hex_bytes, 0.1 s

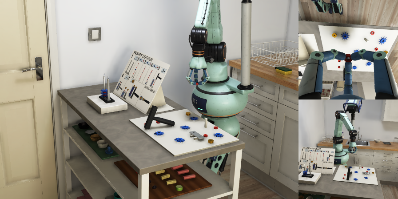R 249 651 2075, 0 100 0, 2 0 -100, 15, tips 0 -15 131, 13 8 130, -13 8 130. Base. Camera 1717, 0 33 94, 100 -1 0

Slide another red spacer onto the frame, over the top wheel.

7007807FF7EC8057B9FFE800800800800800800800800800800800800
